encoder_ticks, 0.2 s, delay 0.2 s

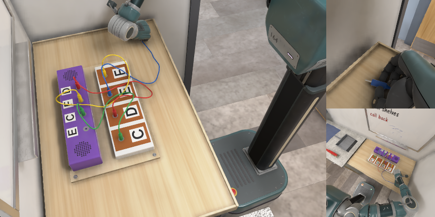R joints 90 61 -128 91 78 -97 -149, 391 -481 -3, 11 -49 -86, -98 -22 0, 2, tips 17 34 107, 19 57 109, 7 43 74, -10 40 66, -21 39 60. Torso joints 726. Base. Camera 618 459 824, -20 -54 -82, -94 35 -1
3077,2744,592,3083,2930,940,356,2,17,34,107,19,57,109,7,43,74,-10,40,66,-21,39,60,726,0,0,2048

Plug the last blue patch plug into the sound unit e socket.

3088,2751,595,3093,2930,928,354,0,18,38,103,19,52,105,7,43,71,-10,40,63,-20,39,57,726,0,0,2048
